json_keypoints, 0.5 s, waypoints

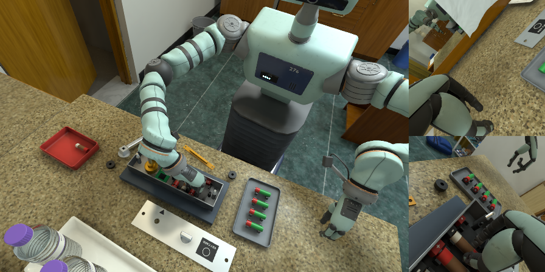R 614 -55 47, 0 0 -100, -12 99 0, 1, tips 13 30 104, 13 50 105, 5 37 55. L 547 282 110, 0 0 -100, -99 -11 0, 9, tips 13 -24 105, 13 -55 105, 5 -37 63. Base. Camera 852 72 646, -56 -27 -79, -52 85 8
{"right": {"points": [613.7, -55.5, 167.3, 615.3, -65.8, 47.3, 612.8, -44.8, 47.3], "thumb": [12.7, 29.7, 103.7], "index": [13.2, 49.6, 105.3], "middle": [5.3, 37.3, 55.2]}, "left": {"points": [546.2, 281.9, 230.1, 532.3, 280.4, 110.1, 561.1, 283.6, 110.2], "thumb": [12.7, -24.1, 104.5], "index": [12.6, -54.6, 105.2], "middle": [5.2, -36.7, 62.6]}, "base": [0.0, 0.0, 0.000]}

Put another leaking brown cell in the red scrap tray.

{"right": {"points": [613.9, -55.4, 193.6, 615.3, -65.2, 73.6, 612.9, -45.4, 73.6], "thumb": [16.5, 58.7, 88.3], "index": [19.9, 19.1, 88.1], "middle": [5.4, 38.3, 52.4]}, "left": {"points": [545.0, 281.5, 231.0, 530.9, 280.0, 110.9, 560.3, 283.2, 111.0], "thumb": [12.6, -23.3, 104.6], "index": [13.0, -54.4, 105.1], "middle": [5.0, -36.7, 62.6]}, "base": [0.1, -0.1, 0.000]}
